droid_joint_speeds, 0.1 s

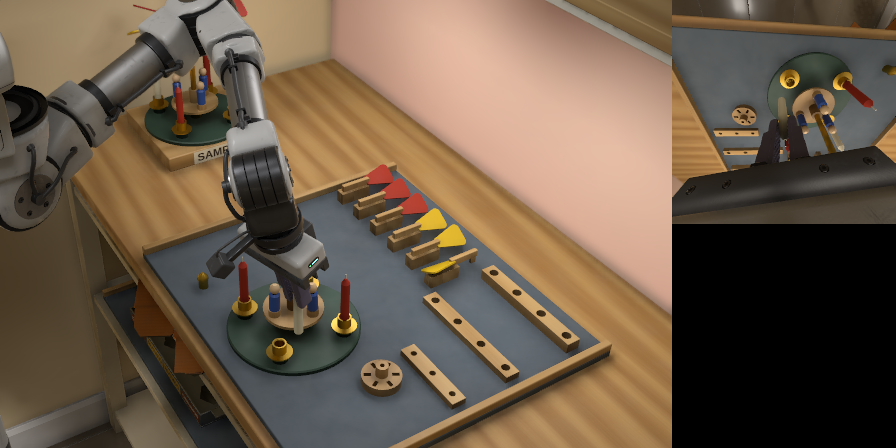R joints -21 110 84 132 -96 -90 52, 530 -243 146, 25 7 -97, -28 96 -1, 12. Torso joints 662. Base. Camera 69 -1061 973, 43 67 -60, 85 -52 2

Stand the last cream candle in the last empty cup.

[-0.02, -0.06, 0.10, 0.20, 0.12, 0.05, -0.17, 1.00, 0.001, 0.000, 0.000, 0.00]
